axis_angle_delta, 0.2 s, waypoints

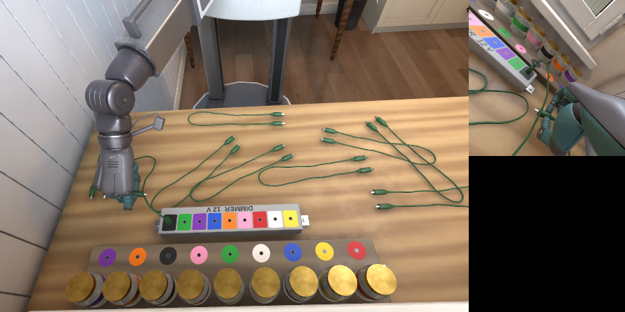R 778 -149 38, 1 -9 -100, 99 13 0, 0, tips 18 36 104, 20 59 104, 7 32 70, -8 28 65, -17 31 56. Base. Camera 1004 143 582, -55 -11 -83, -13 99 -5

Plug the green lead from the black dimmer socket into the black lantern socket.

position: 1.3 0.9 0.9; rotation: -0.92 -0.15 0.36 9.6; thumb: 0.0 0.5 -0.4; index: 0.1 -0.7 -0.4; middle: 0.0 0.0 0.0; ring: 0.0 0.0 -0.1; little: 0.1 0.0 0.1
base: 0.0 0.0 0.0
